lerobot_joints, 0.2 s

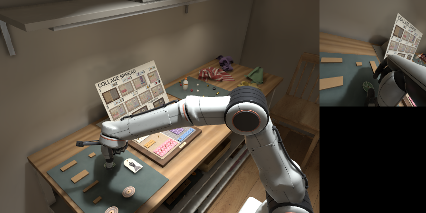R joints -26 26 94 -60 57 79, 700 189 41, 6 6 -100, 76 -65 0, 19, tips 24 38 154, 24 95 157, 9 62 105, -14 57 94, -30 56 85. Torso joints 379. Base. Camera 76 600 790, 54 -64 -54, -75 -66 3
{"j1.pos": -25.5, "j2.pos": 25.8, "j3.pos": 94.1, "j4.pos": -59.7, "j5.pos": 56.9, "j6.pos": 79.5, "grip.pos": 14, "thumb_x.pos": 24.0, "thumb_y.pos": 38.1, "thumb_z.pos": 154.3, "index_x.pos": 23.9, "index_y.pos": 95.2, "index_z.pos": 156.7, "middle_x.pos": 8.6, "middle_y.pos": 62.2, "middle_z.pos": 105.4, "ring_x.pos": -13.9, "ring_y.pos": 57.3, "ring_z.pos": 93.7, "little_x.pos": -30.4, "little_y.pos": 55.5, "little_z.pos": 84.7, "t1.pos": 379.3, "forward.pos": 0.0, "left.pos": 0.0, "turn_left.pos": 0.0}

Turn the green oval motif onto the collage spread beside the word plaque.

{"j1.pos": -25.4, "j2.pos": 26.5, "j3.pos": 94.4, "j4.pos": -59.9, "j5.pos": 56.0, "j6.pos": 80.4, "grip.pos": 14, "thumb_x.pos": 24.1, "thumb_y.pos": 37.9, "thumb_z.pos": 154.3, "index_x.pos": 23.7, "index_y.pos": 95.1, "index_z.pos": 156.6, "middle_x.pos": 8.6, "middle_y.pos": 62.3, "middle_z.pos": 105.6, "ring_x.pos": -14.0, "ring_y.pos": 57.3, "ring_z.pos": 93.7, "little_x.pos": -30.0, "little_y.pos": 55.6, "little_z.pos": 84.9, "t1.pos": 379.2, "forward.pos": 0.0, "left.pos": -0.1, "turn_left.pos": 0.0}
